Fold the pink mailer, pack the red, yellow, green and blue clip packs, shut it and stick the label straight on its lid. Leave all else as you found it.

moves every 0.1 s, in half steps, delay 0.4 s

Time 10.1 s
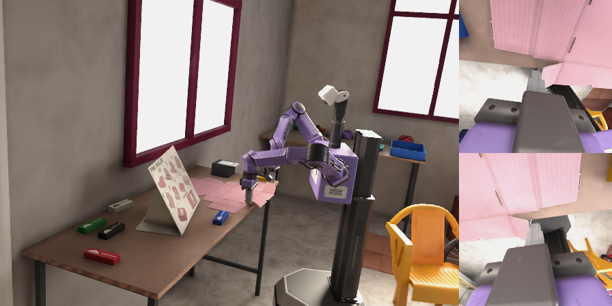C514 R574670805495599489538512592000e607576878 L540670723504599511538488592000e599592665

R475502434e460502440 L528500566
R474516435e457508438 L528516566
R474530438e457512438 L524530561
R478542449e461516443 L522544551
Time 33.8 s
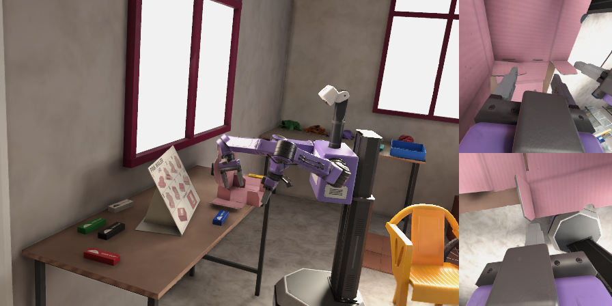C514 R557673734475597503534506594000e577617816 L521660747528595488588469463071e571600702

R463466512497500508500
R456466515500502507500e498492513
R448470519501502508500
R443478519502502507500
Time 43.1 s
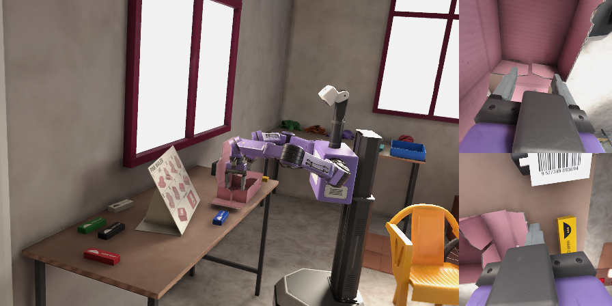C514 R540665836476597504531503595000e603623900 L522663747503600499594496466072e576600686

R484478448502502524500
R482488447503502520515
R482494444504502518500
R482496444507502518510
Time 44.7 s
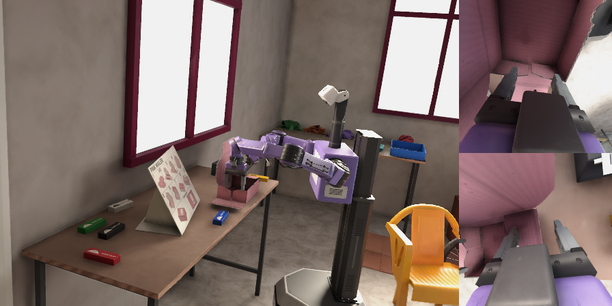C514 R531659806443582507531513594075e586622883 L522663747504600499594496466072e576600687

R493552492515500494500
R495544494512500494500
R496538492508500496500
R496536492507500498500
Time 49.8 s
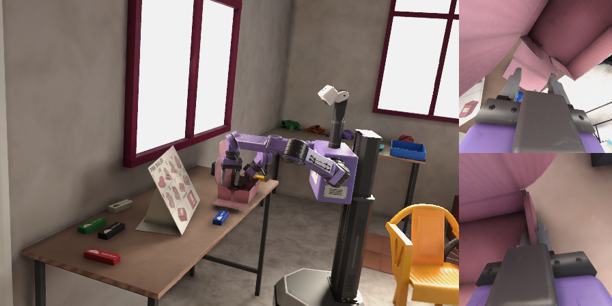C514 R530676803447583516529500596013e581627875 L513655735498600498595503532051e580594685

L463518420496410505500
L463536412496424505495
L469570422498450503500
L479596442499474502495
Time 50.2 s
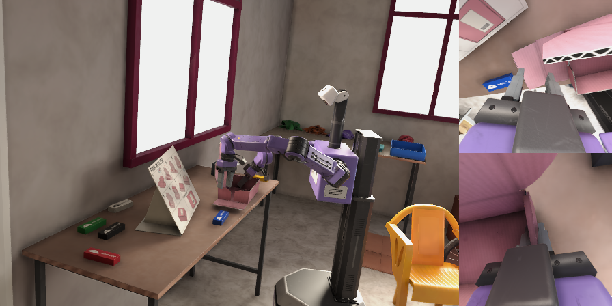C514 R530676803447583516529500596013e581627875 L507656724497600494561506579041e581591686

L488582466
L495548484499498502495
hold
L500504500499500502495
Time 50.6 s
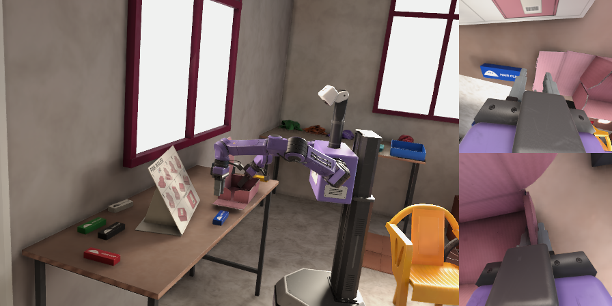C514 R530676803447583516529500596013e581627875 L502665711498600492530508595031e579595686

hold
L502500501500500500495
hold
L500500500500500500495
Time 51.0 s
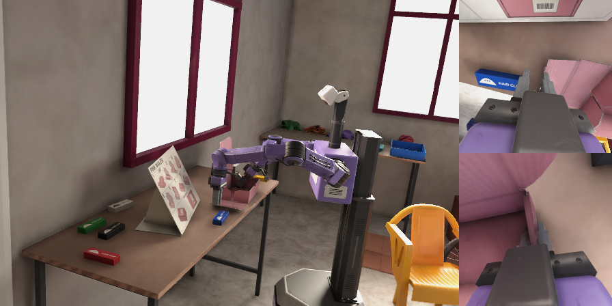C514 R530676803447583516529501596013e581627875 L501671709497600491529509595021e579597685

hold
L500500500500500500497
hold
L500500500500500500497
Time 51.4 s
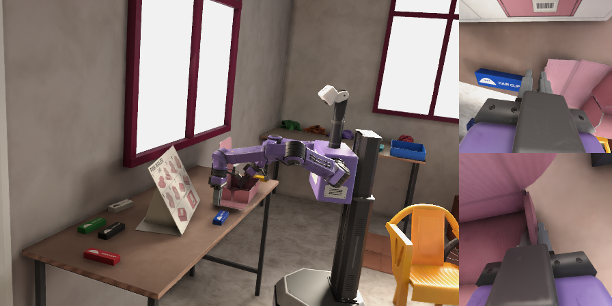C514 R530676803447583516529501596013e581627875 L501671709497600491529509595011e579597685

Le499508494
hold
L500510500
L502524501
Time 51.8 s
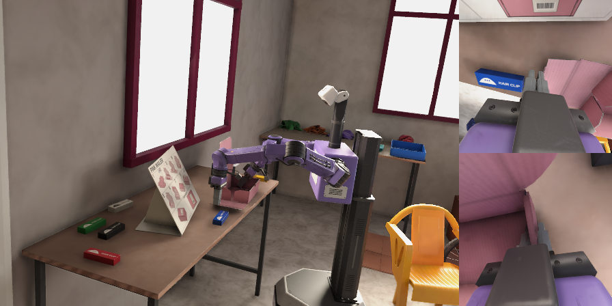C514 R530676803447583516529501596013e581627875 L501671709497600491529509595000e579596685

L503538500
L504546498
L505538504
L506522515
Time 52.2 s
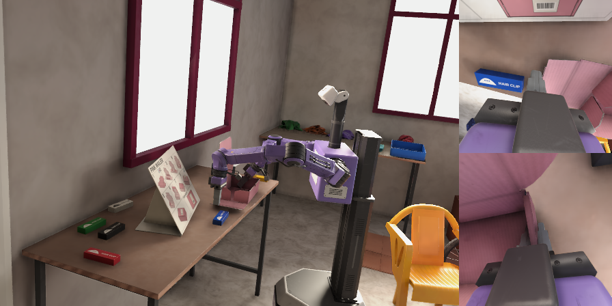C514 R530676803447583516529501596013e581627875 L501672709497600491529509595000e579598684

L506502519502500504500
L504486518504502508500
L504472518509502514500
L506462519516502519500
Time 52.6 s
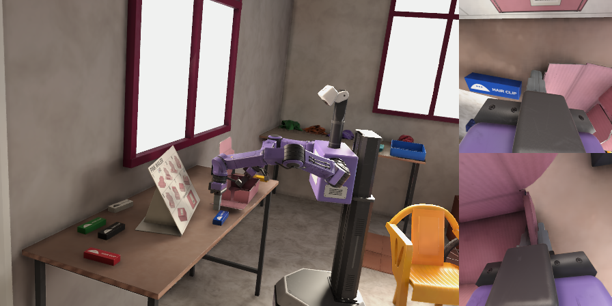C514 R530676803447583516529500596013e581627875 L502678709497600491529509595000e578600684

L509450524522502521500
L510440530528502523500e549488444
L513434540530500523500e549494444
L515432546530500523513e547496450
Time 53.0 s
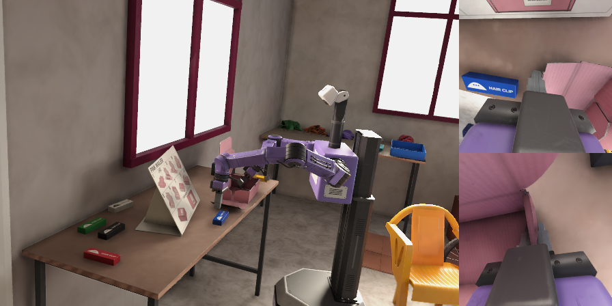C514 R530676803447583516529500596013e581627876 L502675712491599495529507596000e581597681

L517436550528498523500e544496458
L516442552524498525527e542496464
L516452549519498524500
L516462549516498522520
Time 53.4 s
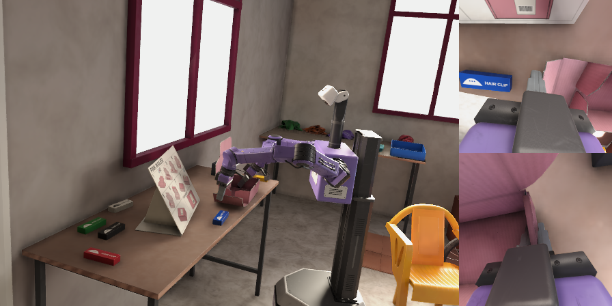C514 R530676803447583515528500596013e581627876 L504665718477597511528496596003e589595672

L516472549513498520500
L516484552511498518515
L518492553508498519500
L518496553508498519510
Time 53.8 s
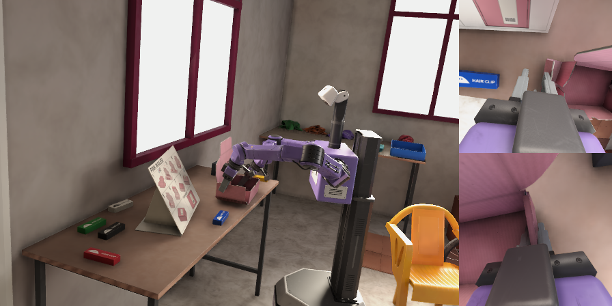C514 R531676803447583515528500596013e581627876 L507656726464591522528488595050e595594667

L519498552505498516500e503492502
L517504548
L514512545
L512522544
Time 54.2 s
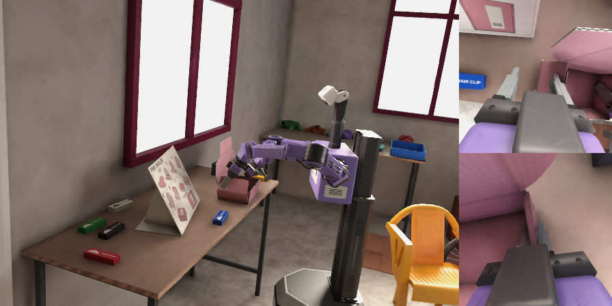C514 R531676803447583515528500596013e581627876 L509653733455585526528486595075e597593666

L511532538
L510538533498502499500
L508542523496502499500
L505544516489502502495
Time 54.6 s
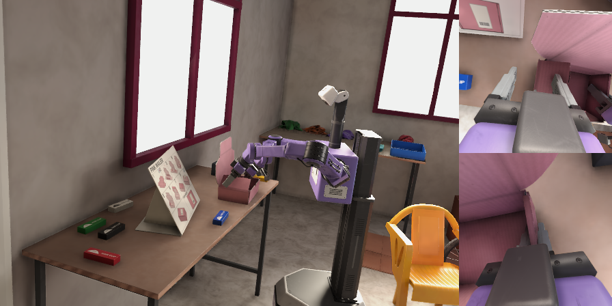C514 R531676803447583515528500596013e581627876 L512653742449582527528486595075e597591667

L504544511485500504500
L503546510482500504485e475490534
L503548510482500504500e474492535
L503550510480502503484e471494538
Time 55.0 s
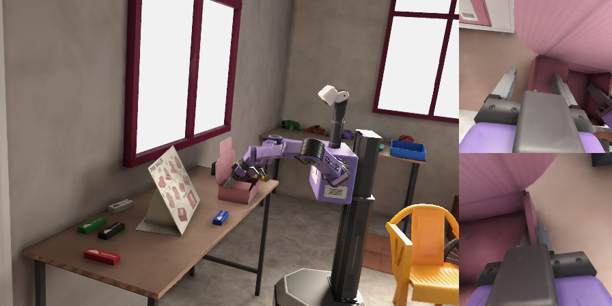C514 R531676803447583515529500596013e581627876 L514660747449582526528487595073e593589672

L502548507483500502500e472496537
L502544507486500502500
L502540507490500503500
L501538508493500502500
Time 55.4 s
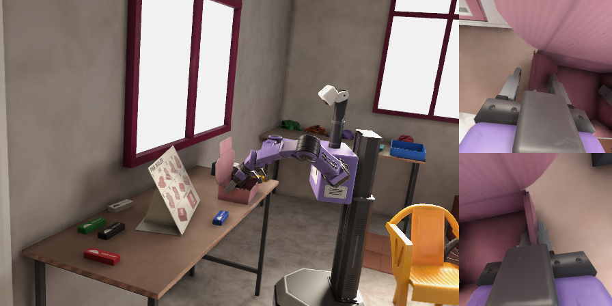C514 R531676803447583515529501596013e581627876 L514666749447582520529495596044e591588676

L501530506494500501500
hold
hold
hold
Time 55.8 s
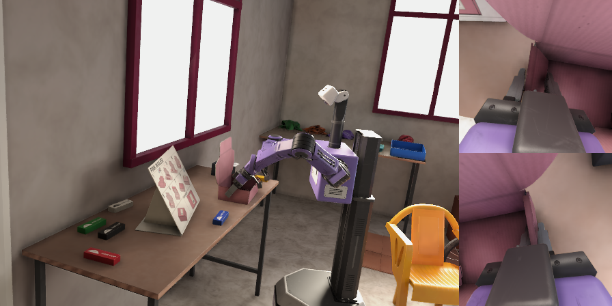C514 R531676803447583515529501596013e581627876 L515673751446583514529503596042e587587682

hold
L498502499500500500490
L496502495500500500490
L496500495499500502490
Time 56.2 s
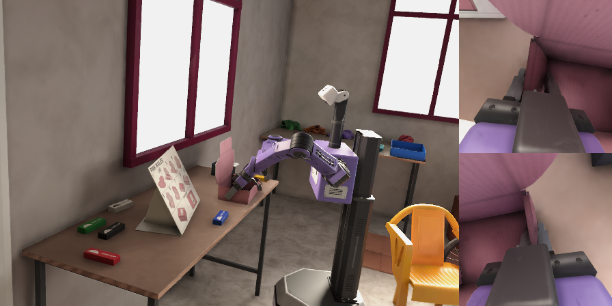C514 R531676803447583516529500596013e581627876 L515675751445583512529505596042e585588684

L496500492497500500490
R498500496 L498500493497500500490
L496500492498498499490
L496502495500500497490
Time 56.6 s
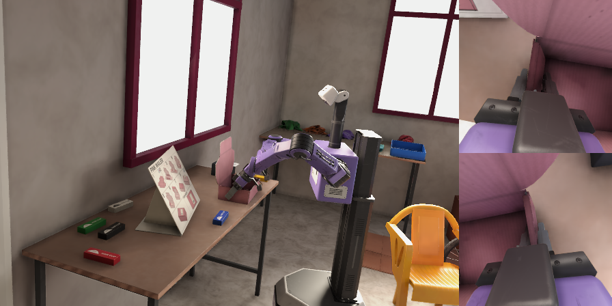C514 R531676804447583516529500596013e581627876 L515675750446583513529503596029e585588683

L498500496502500494491
L498500499501500496493
L500500500500500497493
L499500502500500497494
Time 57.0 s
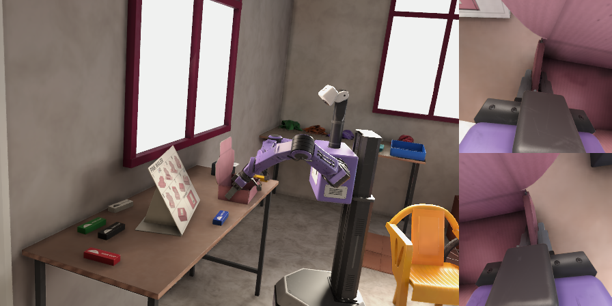C514 R531676804447583516529500596013e581627876 L514675749447583515529501596016e586589681

L500500503500500497494
hold
hold
L502500501
hold
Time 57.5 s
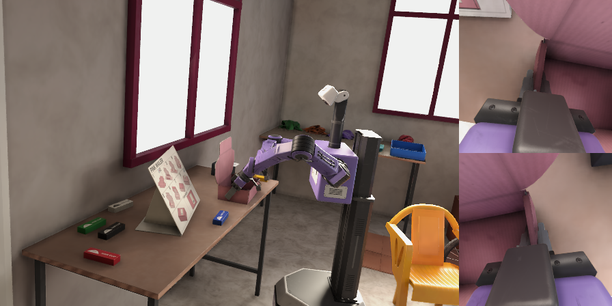C514 R530676803447583516529500596013e581627875 L514675748447584516529500596013e586589680

hold
L500506500498500499509
L500510500496500502500
L498514499495500504500
L496518499495500506500
L494524498496500509500
L494526498494500511509
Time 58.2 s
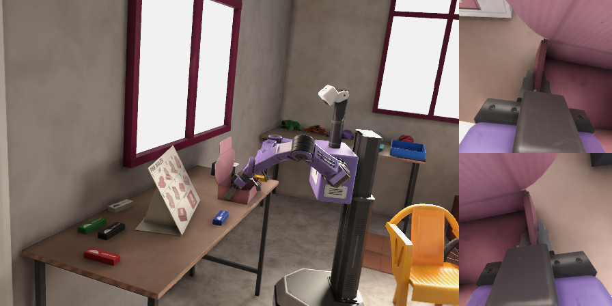C514 R530676803447583516529500596013e581627875 L514675748447584515529500596013e586589680

L494532495494500511500
L494534495494500511500
L494534495494500511500
hold
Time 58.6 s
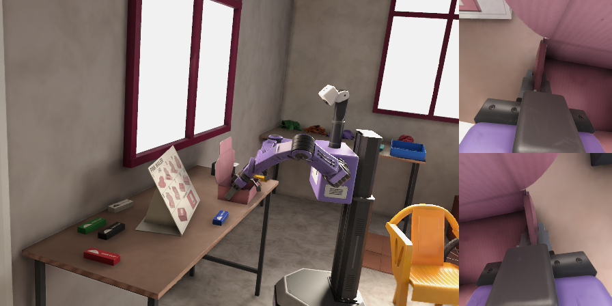C514 R531676803447583516530500596013e581627875 L514676748445582514529503596015e586589681

hold
L495534496498496509509
R494500498502498501500
hold
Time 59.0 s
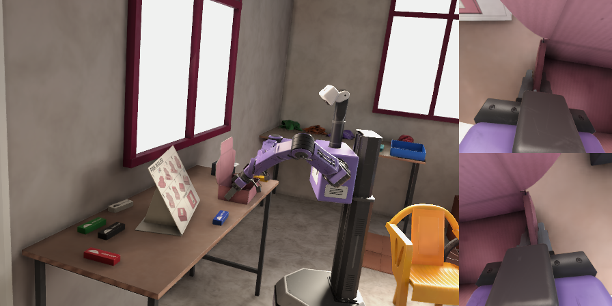C514 R531676803447583516530500595013e581627875 L514676748444582513530506595015e585588682

L495534496
hold
hold
R494500498500498503517 L497524498503496502514
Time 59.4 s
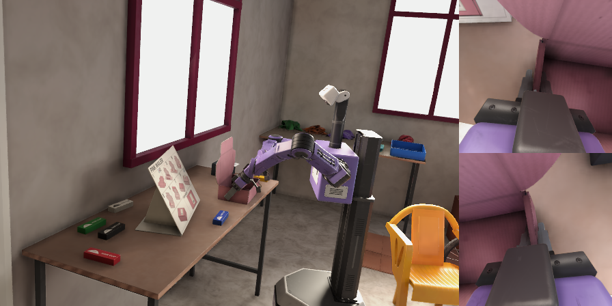C514 R531676803447583516530500595013e581627875 L513676748443581512531507595016e585588683

L500516497506494499500
R496504499 L501506498510494497500
L502496501510496497500
L499494502
L497494500
hold
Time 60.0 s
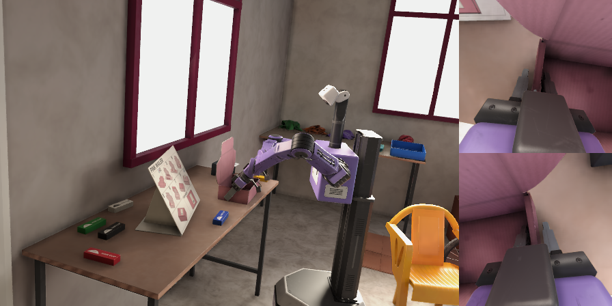C514 R531675803446583516529500596030e581627875 L514676748446583513530504595030e586588682

hold
L497498500502500501500
hold
hold
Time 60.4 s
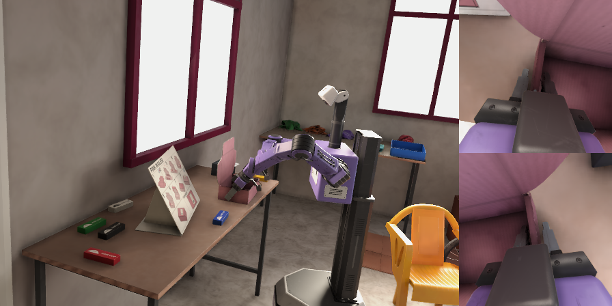C514 R530675803446583516529500596030e581627876 L514676748448584516529500596030e586588681

hold
R508480499 L507476498
R515450496e500472497 L516446495e530484480
R526410492e500448497 L529408492e550472470
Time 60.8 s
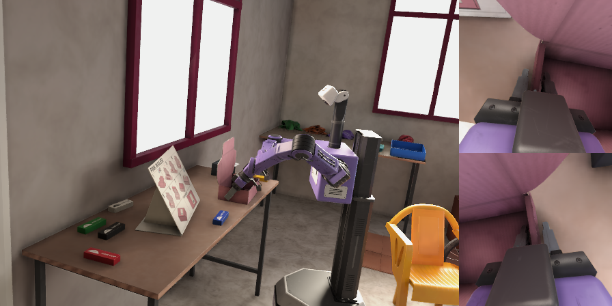C514 R530675803446583516529500596030e581627875 L514675748447583516529500596030e587588681

R538390499500502497500e506434502 L538386496501500498500e558468466
R553408540499502484500e530442537 L550384520509502482500e547472478
R568444589497504468540e557464578 L560396547518506463500e526486489
R578480629493504450540e581488606 L568412559528510446500e510506487
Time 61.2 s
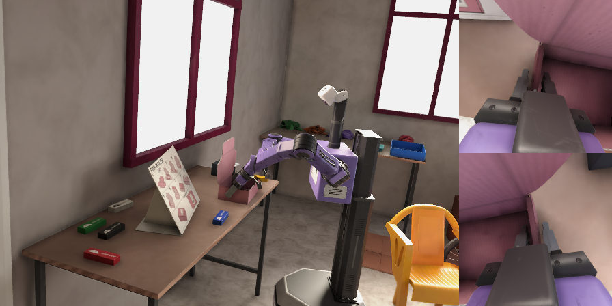C514 R532669802446583516529500596030e581623875 L516668748447583516529500596030e591586678

R582500647489504439540e596502612 L576422549537514438500e502524477
R580516650484504435517e608518609 L584430515539518432500e508538459
R573524645480502440500e615528599 L592434477535522434500e517544450
R560528643479500452500e616532585 L599446439514524445500e533532450
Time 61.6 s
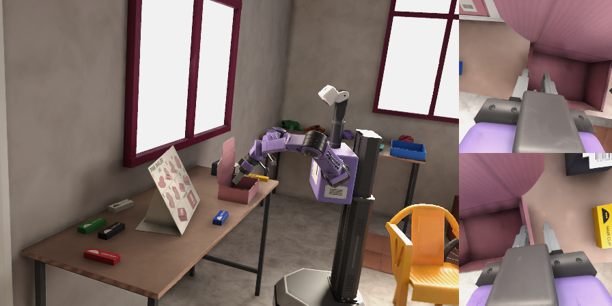C514 R541657810455588516530498595048e585616880 L524652751457587522530491595030e596583675

R547526633484498465500e611528569 L602460411490524463500e546516455
R531520601488498479500e584520545 L598480393461522486500e556498465
R521514566494500488500 L589498385443518502500e560492470
R509508532 L581510383438512509500e554510465
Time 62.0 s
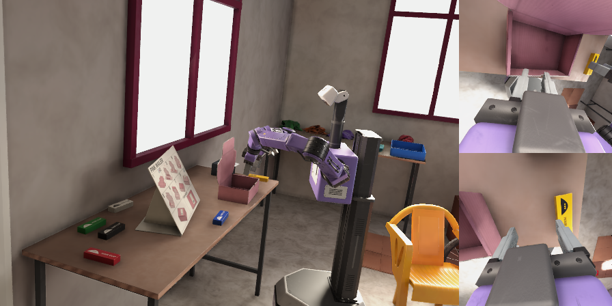C514 R554660837490599505530498595080e607619902 L539640751497591542530461587030e599589667

L571516389446508509500e543534460
R500502503501500498500 L554514415460504507500e529540464
L534510445475504504500e515532476
L515506474486502502500
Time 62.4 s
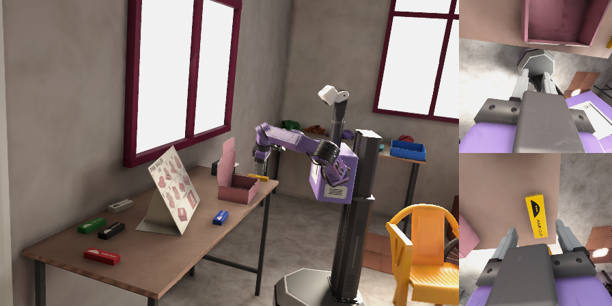C514 R559662850499600500529501596080e618622908 L555638733503598519538482591030e609589661

hold
hold
hold
R500500500
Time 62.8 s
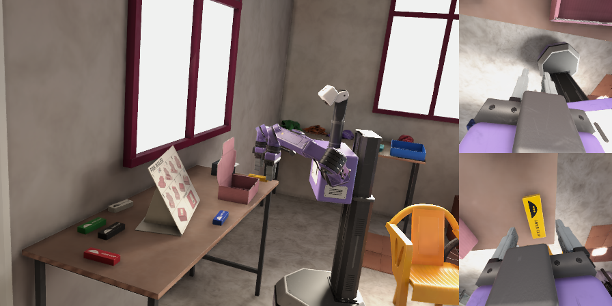C514 R559662851500600500529500596080e618622908 L562639722500600501540499591030e613595656

hold
R500500503
hold
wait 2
R504534498500500500497
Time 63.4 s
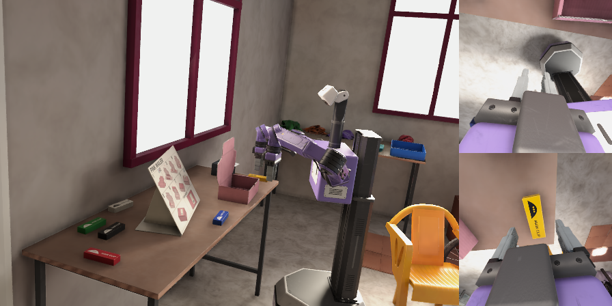C514 R559662851500600500529500596080e618622908 L562640722500600500540500591030e613595656

R508566496
R510582497500500500497
R506574499
R503556500500500500497
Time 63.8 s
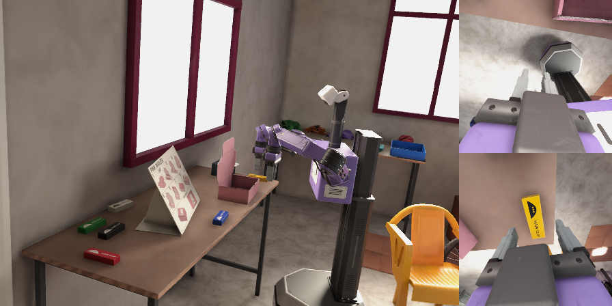C514 R559663851500600500529500596077e619622908 L562640722500600500540500591030e613595656

R500540500
R500522500500500500497
hold
R500502500500500500497
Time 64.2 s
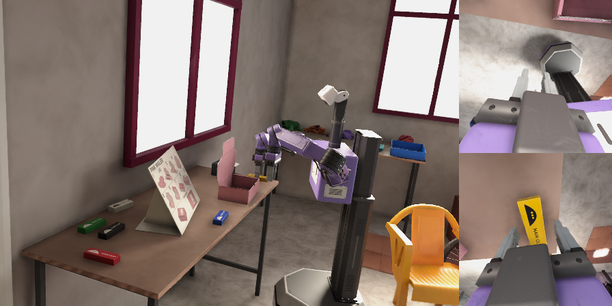C514 R560676851500600500529500596071e620625909 L562640722500600500540500591030e613595656

hold
R500500500500500500497
hold
R500500500500500500497
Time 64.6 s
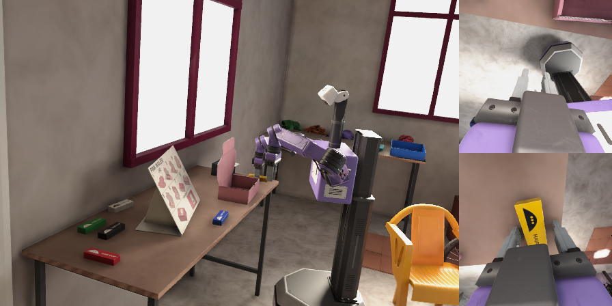C514 R560679851500600500529500596065e620626909 L562640722500600500540500591030e613595656

hold
R500500500500500500497
hold
R500500500500500500497
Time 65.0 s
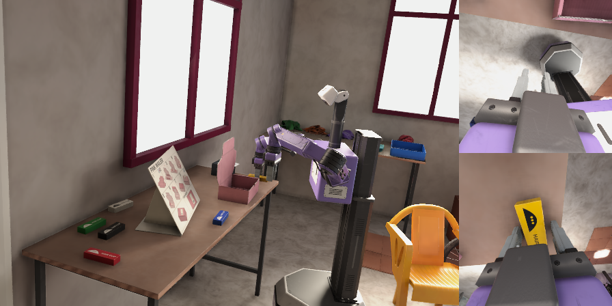C514 R560679851500600500529500596059e620626909 L562640722500600500540500591030e613595656

hold
R500500500500500500497
hold
R500500500500500500497
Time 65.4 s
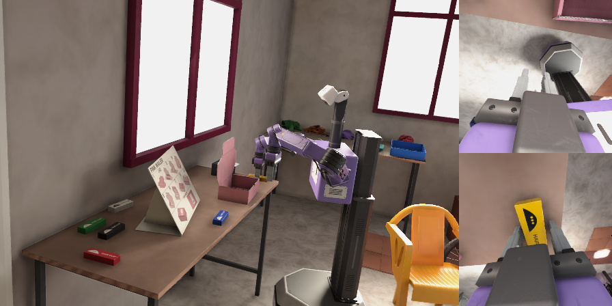C514 R560679851500600500529500596053e620626909 L562640722500600500540500591030e613595656

hold
R501500498500500500497
hold
R500500500500500500497
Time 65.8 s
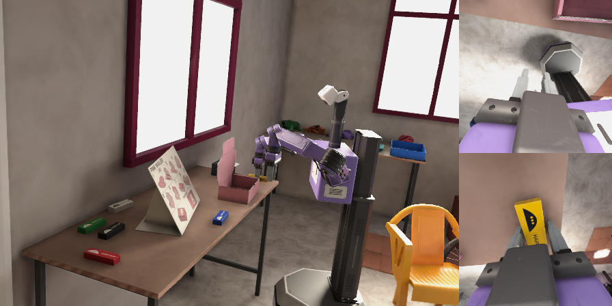C514 R560679851500600500529500596047e620626909 L562640722500600500540500591030e613595656

hold
R500500500500500500497
hold
hold
